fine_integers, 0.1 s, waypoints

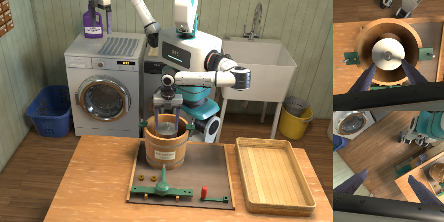R 343 -375 531, 0 0 -100, 0 100 0, 128. L 425 218 229, 0 0 -100, -72 69 0, 82. Base. Camera 1353 1078 1139, -61 -57 -55, -70 71 4
34308,-37479,53072,-1,-31407,4,12800,42493,21825,22919,-12306,28867,-12,8196,0,0,0

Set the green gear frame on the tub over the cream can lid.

34377,-37451,53014,-2,-31406,2,12800,43693,23149,23940,-12343,28856,83,8201,1,5,3
